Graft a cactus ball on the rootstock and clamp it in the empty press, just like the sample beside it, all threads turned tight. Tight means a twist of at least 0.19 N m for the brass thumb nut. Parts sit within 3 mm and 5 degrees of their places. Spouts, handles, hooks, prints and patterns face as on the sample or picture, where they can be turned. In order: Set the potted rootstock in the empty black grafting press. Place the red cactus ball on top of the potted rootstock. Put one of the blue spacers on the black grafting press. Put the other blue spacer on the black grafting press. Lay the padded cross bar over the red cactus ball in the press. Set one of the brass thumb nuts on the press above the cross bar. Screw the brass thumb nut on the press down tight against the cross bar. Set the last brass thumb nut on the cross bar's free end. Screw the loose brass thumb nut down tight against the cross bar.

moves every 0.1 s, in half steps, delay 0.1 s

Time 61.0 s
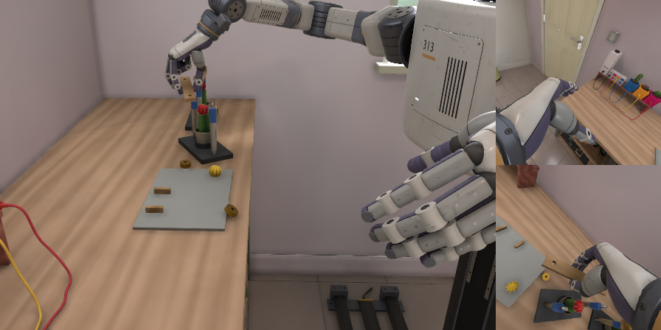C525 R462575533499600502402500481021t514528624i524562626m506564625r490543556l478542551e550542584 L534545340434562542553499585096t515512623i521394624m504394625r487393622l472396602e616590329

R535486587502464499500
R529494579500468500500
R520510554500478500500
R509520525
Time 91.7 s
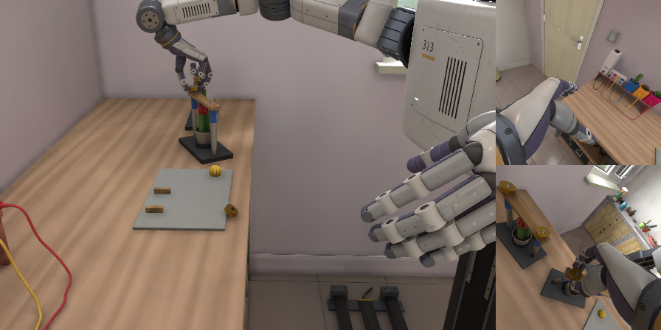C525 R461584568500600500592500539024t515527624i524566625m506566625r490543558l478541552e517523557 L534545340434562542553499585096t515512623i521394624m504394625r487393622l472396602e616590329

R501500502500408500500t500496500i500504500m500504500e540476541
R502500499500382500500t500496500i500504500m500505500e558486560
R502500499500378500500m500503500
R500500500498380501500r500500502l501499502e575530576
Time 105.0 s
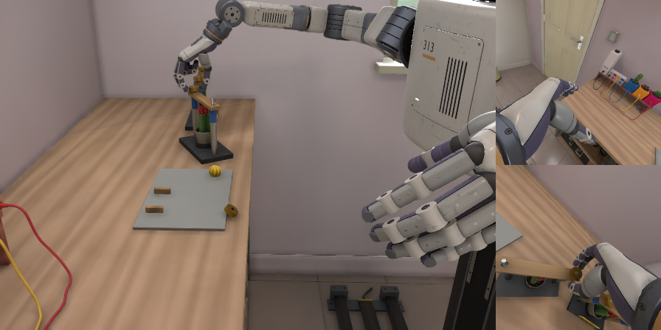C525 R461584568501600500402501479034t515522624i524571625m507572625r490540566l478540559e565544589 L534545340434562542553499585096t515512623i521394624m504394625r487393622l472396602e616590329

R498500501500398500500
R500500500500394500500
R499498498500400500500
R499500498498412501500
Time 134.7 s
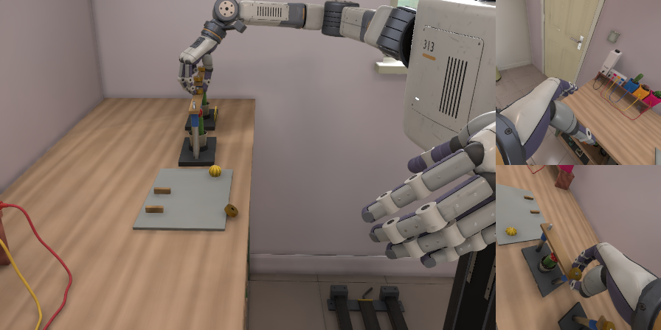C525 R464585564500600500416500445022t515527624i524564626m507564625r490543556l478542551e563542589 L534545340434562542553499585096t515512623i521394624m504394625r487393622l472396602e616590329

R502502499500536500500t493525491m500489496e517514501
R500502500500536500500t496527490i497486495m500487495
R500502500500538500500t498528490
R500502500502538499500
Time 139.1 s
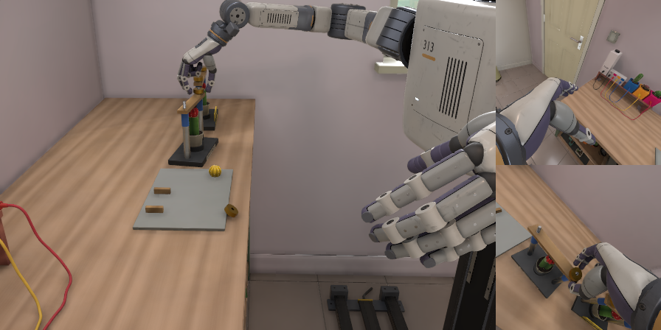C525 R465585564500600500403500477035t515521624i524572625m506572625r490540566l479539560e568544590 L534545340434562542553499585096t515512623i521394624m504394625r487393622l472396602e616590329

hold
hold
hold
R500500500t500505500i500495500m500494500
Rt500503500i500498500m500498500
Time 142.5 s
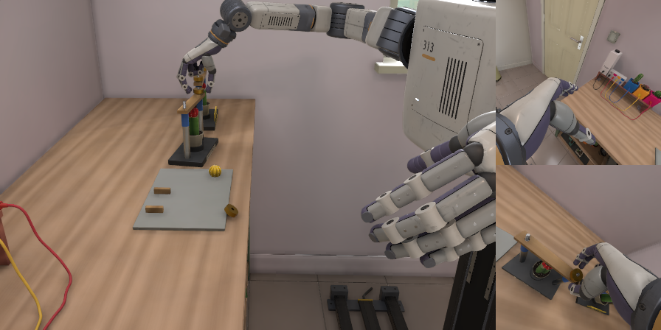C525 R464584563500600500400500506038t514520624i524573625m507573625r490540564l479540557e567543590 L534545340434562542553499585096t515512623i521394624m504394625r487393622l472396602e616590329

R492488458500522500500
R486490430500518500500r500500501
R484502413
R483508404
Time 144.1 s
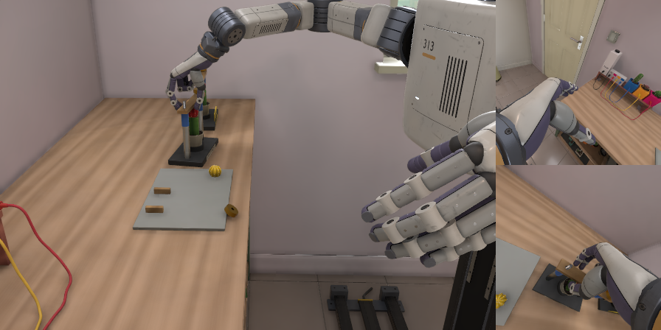C525 R460588538500600500401500517033t515523624i523570625m506571625r490540566l478540559e551537585 L534545340434562542553499585096t515512623i521394624m504394625r487393622l472396602e616590329

Rt500503500i500496500m500496500
Rt500503500i500496500m500496500
Rt500503500i500496500m500496500
Rt500503500i500496500m500496500
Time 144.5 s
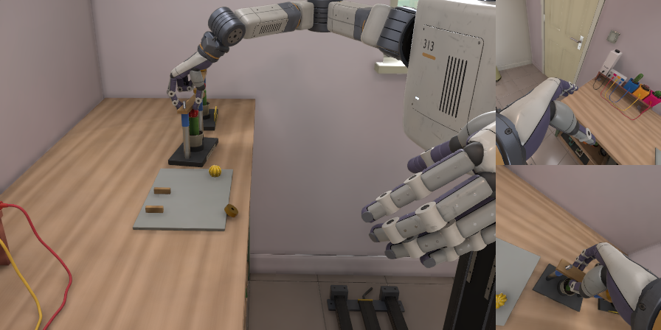C525 R460588538500600500401500517025t515526624i523566625m506566625r490540566l478540559e551537585 L534545340434562542553499585096t515512623i521394624m504394625r487393622l472396602e616590329

Rt500499500i500501500m500501500
Rt501509498i500496499m500496498r500500499l501500499
Rt502520494i499491497m500491496r500500497l500500498
Rt502527491i498486496m499487495l501500497
Rt502525491r500500497
Rt502525491i498486496m499487495r500500497l501501498
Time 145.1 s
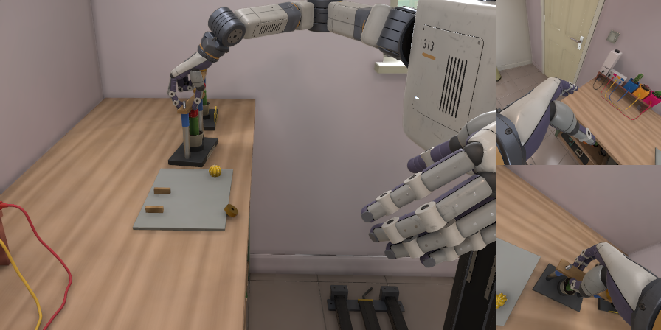C525 R460588538500600500401500517021t515529624i524565625m506565625r490540564l479540557e551537585 L534545340434562542553499585096t515512623i521394624m504394625r487393622l472396602e616590329

Rr500500497l500500498
Rr500500497l500500498
hold
Rt503526491r500501497l500501498
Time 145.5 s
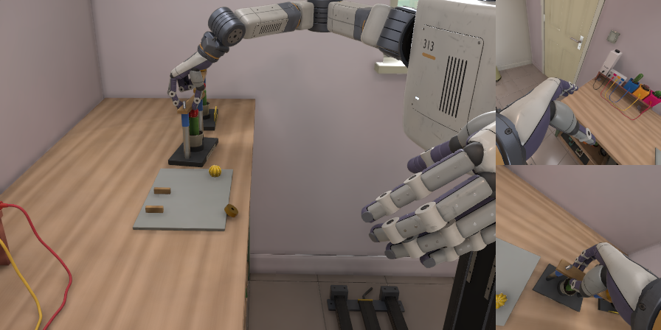C525 R460588538500600500401500517020t515529624i523564625m506564625r491540560l479540554e551537585 L534545340434562542553499585096t515512623i521394624m504394625r487393622l472396602e616590329

hold
hold
R499500503r499501499l500501498
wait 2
Rr500501499
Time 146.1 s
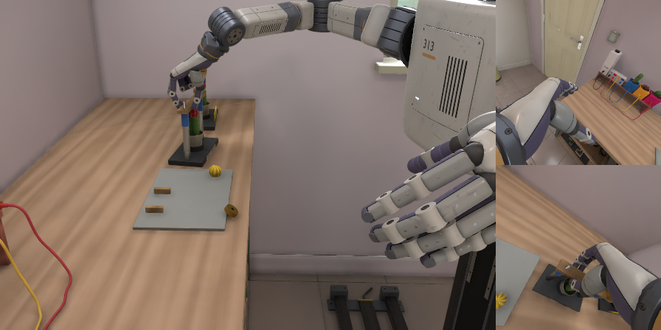C525 R460588538500600500401500517020t515529624i523564625m506564625r490541557l478542551e551537585 L534545340434562542553499585096t515512623i521394624m504394625r487393622l472396602e616590329

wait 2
R501500502
R506500501500498500500
R509500499500492500500
R514500500500488500500
R519500500500486500500
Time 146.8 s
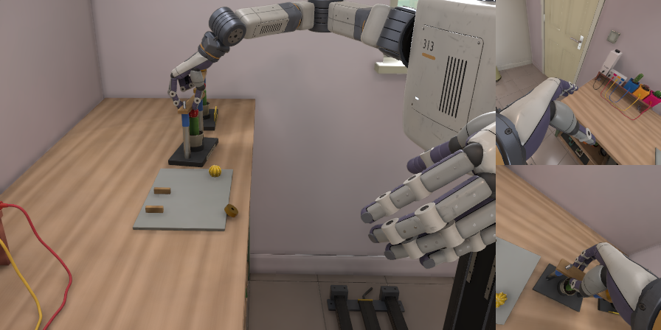C525 R460588538500600500401500515020t515529624i523565625m506564625r490542556l478542551e552537585 L534545340434562542553499585096t515512623i521394624m504394625r487393622l472396602e616590329

R522500498500482500500t501525491i498485495r500501500
R525500498500480500500
R527502497499478498500
R529502500499478498500
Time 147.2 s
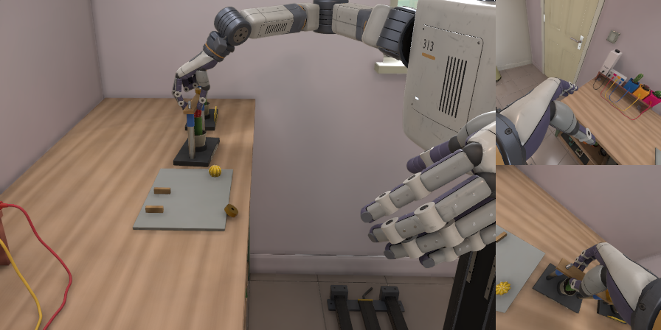C525 R464588538499600500400499504020t516529624i523565626m506564625r490543556l478542551e556539587 L534545340434562542553499585096t515512623i521394624m504394625r487393622l472396602e616590329

R529500500500476500500
R530500502502476499500
R530502502502476499500e532516505
R528502503499476498500e530518507
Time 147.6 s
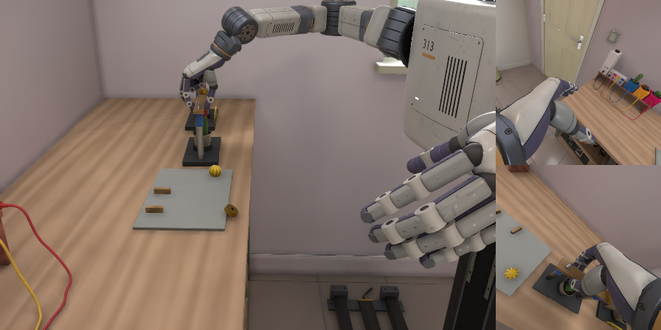C525 R469588538499600500401499489020t516529624i523565626m506564625r490543556l478542551e562541588 L534545340434562542553499585096t515512623i521394624m504394625r487393622l472396602e616590329

R527500504499476498500
R525500505499478498500
R523500506500480500500
R520500506500482500500t499525491
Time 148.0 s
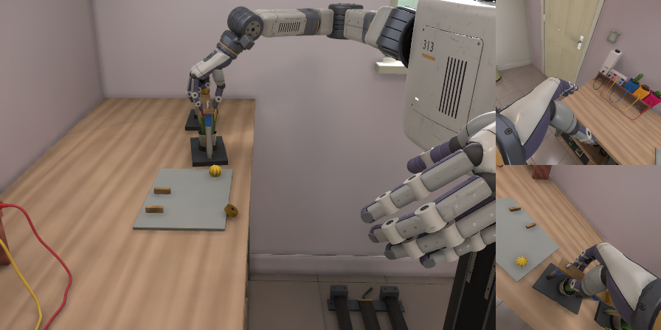C525 R473588539500600500403500474020t516529624i523565626m506564625r490543556l478542551e567544589 L534545340434562542553499585096t515512623i521394624m504394625r487393622l472396602e616590329

R518500505500484500500
R515502505500486500500
hold
hold
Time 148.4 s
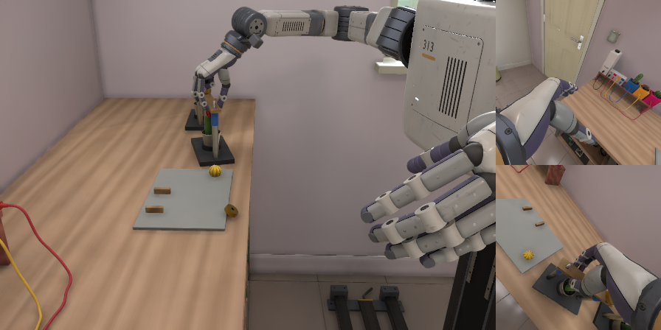C525 R476588540499600500406499465020t516529624i523565626m506564625r490543556l478542551e571545590 L534545340434562542553499585096t515512623i521394624m504394625r487393622l472396602e616590329

hold
hold
R501500502t498519494i499488497m500491497
Rt499507498i500496499m500497499
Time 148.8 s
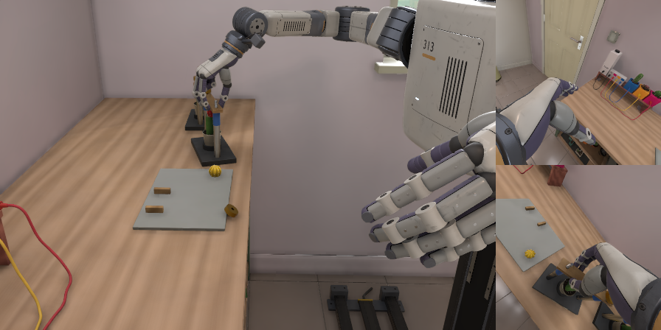C525 R477588540499600500407499463020t516529624i523565626m506564625r490543556l478542551e571545590 L534545340434562542553499585096t515512623i521394624m504394625r487393622l472396602e616590329

Rt500499500i500501500m500501500
Rt500497500i500503500m500503500
Rt500495500i500505500m500505500
Rt499491500i500509500m500509500r500499502l500498504
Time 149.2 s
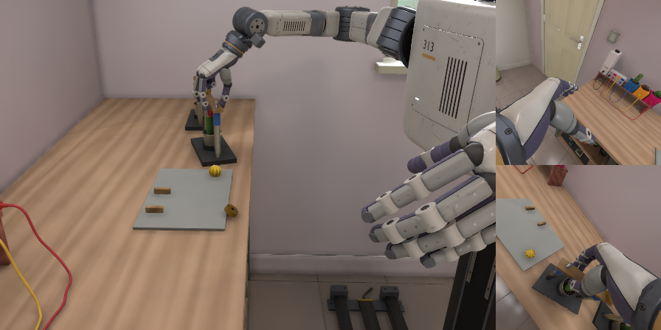C525 R477588540500600500407500463025t516527624i523567626m506566625r490543556l478542551e571545590 L534545340434562542553499585096t515512623i521394624m504394625r487393622l472396602e616590329

Rt499493500i500506500m500507500r500498506l500499503
Rt499496500r500498506l501498506
Rr500500502l501499504
Rr500499503l500500503
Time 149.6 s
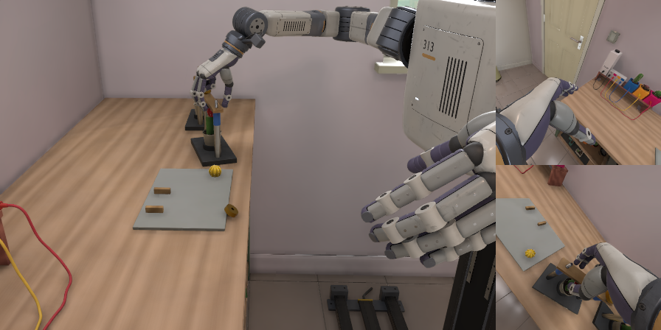C525 R477588540500600500407500463040t515519624i523575626m506574625r490541561l478540555e571545590 L534545340434562542553499585096t515512623i521394624m504394625r487393622l472396602e616590329

Rm501500500r500499503l500500502
hold
Rr500500502
Rl500500501
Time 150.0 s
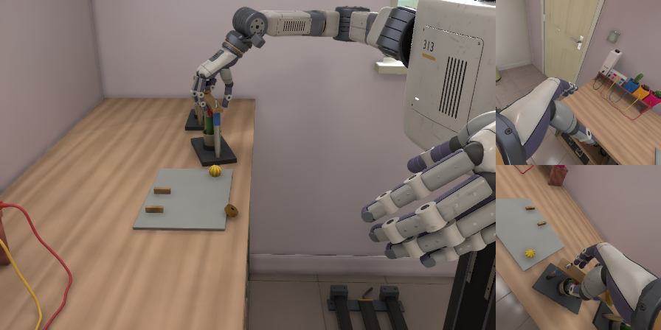C525 R477588540500600500407500463041t515519624i523575626m507575625r490540565l479539559e571545590 L534545340434562542553499585096t515512623i521394624m504394625r487393622l472396602e616590329

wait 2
R497484514500502500500t500494500i500507499m500507500
R495470529500506500500
R492466543500510500500i500505500
R493476545500514500500
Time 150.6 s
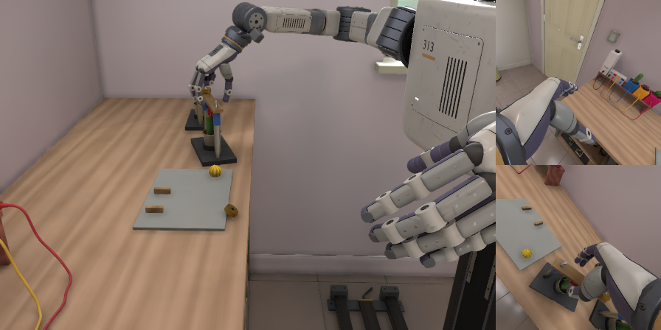C525 R476585543500600500406500465052t515514624i523581625m507581625r490540566l478539559e572545590 L534545340434562542553499585096t515512623i521394624m504394625r487393622l472396602e616590329

R495488532
hold
R499500503
hold
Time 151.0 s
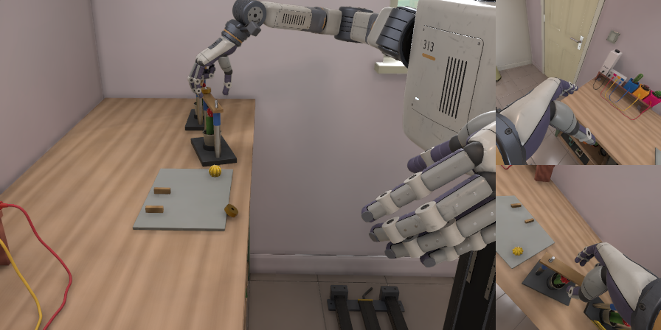C525 R476583549499600500405499470053t515513624i523582626m507581625r490540566l478539559e573546590 L534545340434562542553499585096t515512623i521394624m504394625r487393622l472396602e616590329

hold
R500514500
R500526500
R500534500
R500534500e502508499
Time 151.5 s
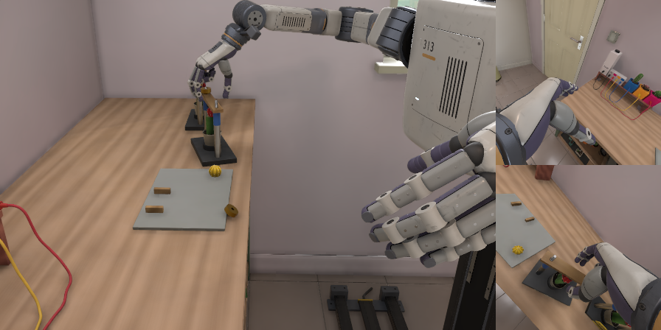C525 R476586549500600500405500470053t515513624i523582626m507581625r490540566l478539559e573546590 L534545340434562542553499585096t515512623i521394624m504394625r487393622l472396602e616590329

R500532500
R500530500
R500530500
R501530502
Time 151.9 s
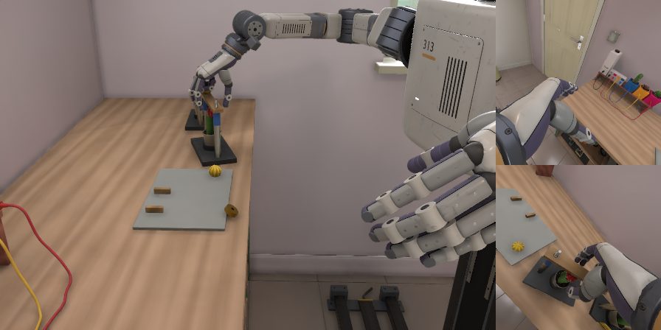C525 R476592549499600500405499470053t515513624i523582626m507581625r490540566l478539559e574547590 L534545340434562542553499585096t515512623i521394624m504394625r487393622l472396602e616590329

R500520500
hold
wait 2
Rt500506500i500495500m500495500
hold
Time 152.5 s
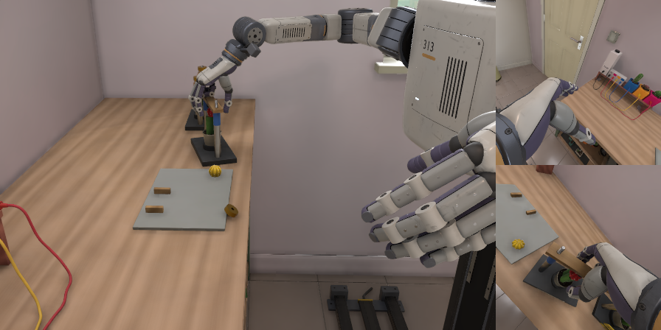C525 R476595549499600500405499470053t515513624i523582626m507581625r490540566l478539559e574547590 L534545340434562542553499585096t515512623i521394624m504394625r487393622l472396602e616590329

Rt500506500i500495500m500495500
Rt500504500i500495500m500495500
Rt500503500i500494500m500495500
Rt500503500i500494500m500495500
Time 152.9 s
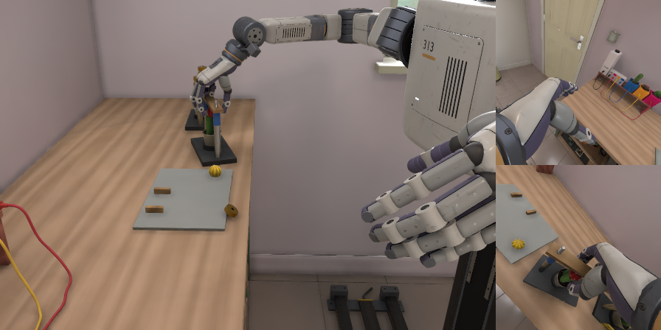C525 R476595549499600500405499470040t515520624i523575626m507575625r490540566l478539559e574547590 L534545340434562542553499585096t515512623i521394624m504394625r487393622l472396602e616590329

Rt500503500i500494500m500495500
Rt500503500i500494500m500495500
Rt500504500i500494500m500495500
Rt500504500i500494500m500495500
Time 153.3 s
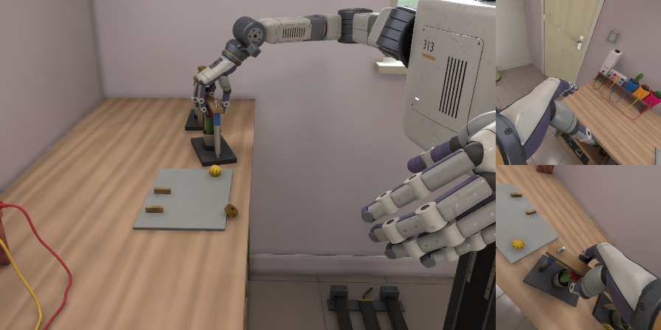C525 R476595549499600500405499470030t515523624i523567626m507568625r490540566l478539559e574547590 L534545340434562542553499585096t515512623i521394624m504394625r487393622l472396602e616590329

Rt500504500i500494500m500495500
Rt500502499i500498499m500499499
Rt500505499i500498499m500499499r500501498l501500498
Rr500500497
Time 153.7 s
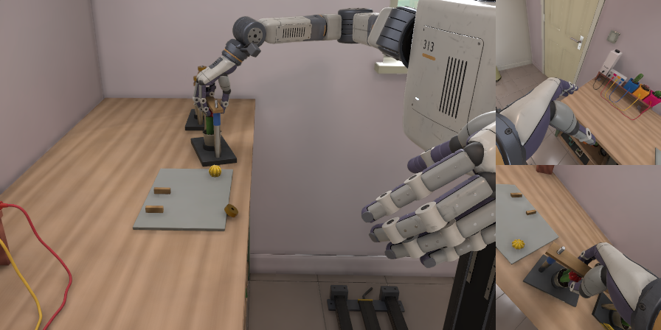C525 R476595549499600500405499470025t515524625i524563626m507565626r490540566l478539559e574547590 L534545340434562542553499585096t515512623i521394624m504394625r487393622l472396602e616590329

Rt500506499i499497499m500497499r500500497l500500497
Rr500500497
hold
hold
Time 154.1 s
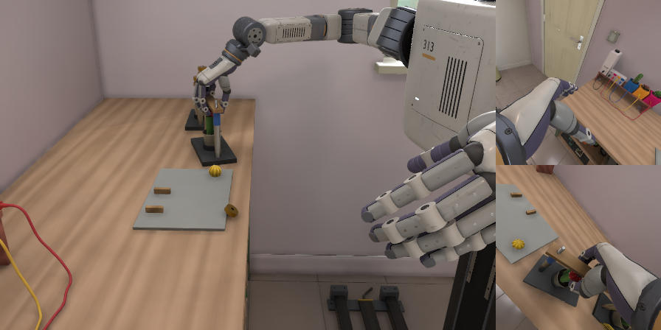C525 R476595549499600500405499470024t515525624i523563625m507565625r490540562l478539556e574547590 L534545340434562542553499585096t515512623i521394624m504394625r487393622l472396602e616590329

R496500500t501505499r500501499l500501499
R493500500
R491500501
R493500500
R496500500
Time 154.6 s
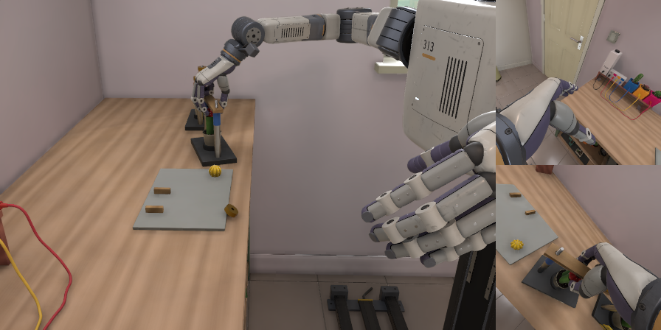C525 R474595549499600500405499470024t515524624i523563625m507565625r490541561l478540555e573546590 L534545340434562542553499585096t515512623i521394624m504394625r487393622l472396602e616590329

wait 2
Rt501504500m500498500
Rt500501500i500499500m500499500
Rt500499500i500501500m500501500
Rt500497500i500503500m500504500
Rt500495500i500505500m500506500
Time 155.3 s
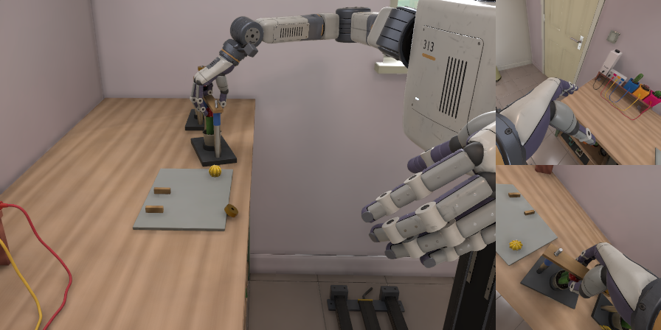C525 R474595549499600500405499470026t515523625i524564626m507565625r490541561l478540555e572546590 L534545340434562542553499585096t515512623i521394624m504394625r487393622l472396602e616590329

Rt500490500i500514500m500512500r500500502l500500502
Rt500494500l501499503
hold
Rr500500502l500499502
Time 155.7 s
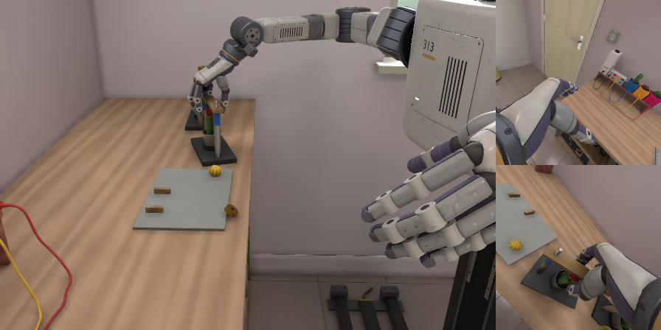C525 R474595549499600500405499470046t515515625i524576626m507576625r490541562l478540557e572546590 L534545340434562542553499585096t515512623i521394624m504394625r487393622l472396602e616590329

hold
Rr499500502l500500501
hold
Rr500500502
Rr500499501
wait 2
R500476500
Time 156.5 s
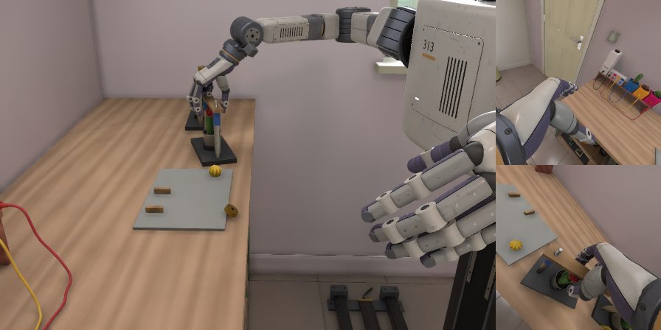C525 R474595549499600500405499470048t515515625i524578626m507578625r490540566l479539559e572546590 L534545340434562542553499585096t515512623i521394624m504394625r487393622l472396602e616590329

R500454500
R500436500
R501436494
R507438470503492508500
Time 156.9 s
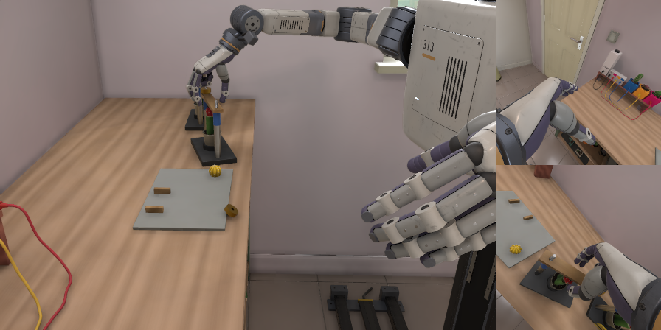C525 R474586549499600500404499470048t515515625i524578626m507578625r490540566l478539559e572546590 L534545340434562542553499585096t515512623i521394624m504394625r487393622l472396602e616590329

R514444444505482518500
R521464422507476526500e513512501
R524480411508474531500e513514501
R524498408509474532500e509512499
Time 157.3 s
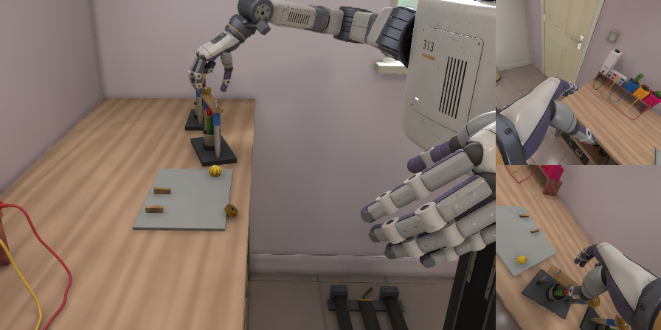C525 R476577538487599503409489459048t515515625i524578626m507578625r490540566l478539559e573546590 L534545340434562542553499585096t515512623i521394624m504394625r487393622l472396602e616590329

R523506409508474531500
R525510406507470529500
R526516400506468525500
R526520393506464520500
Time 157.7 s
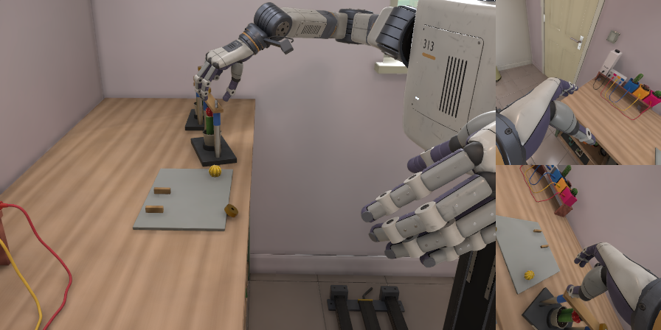C525 R480578520466594504423474442048t515515625i524579626m507578625r490540566l478539559e573547590 L534545340434562542553499585096t515512623i521394624m504394625r487393622l472396602e616590329

R526526388505462511500
R523532388503460505500
R525538387503460501500
R523544388507462500500
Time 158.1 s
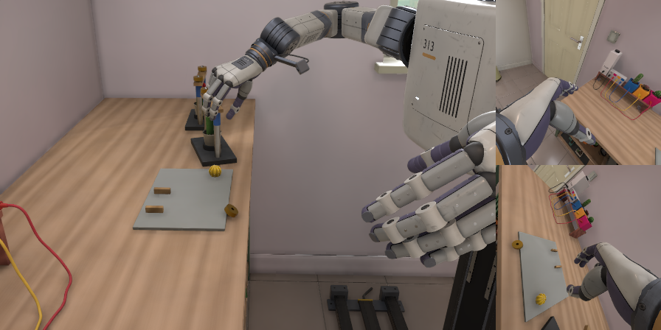C525 R485583498459591497442471424048t515515625i524579626m507578625r490540566l478539559e564542589 L534545340434562542553499585096t515512623i521394624m504394625r487393622l472396602e616590329

R522550391511464502500
R522558393517466508500e378470436
R522568400520470513500
R520580413524474518500
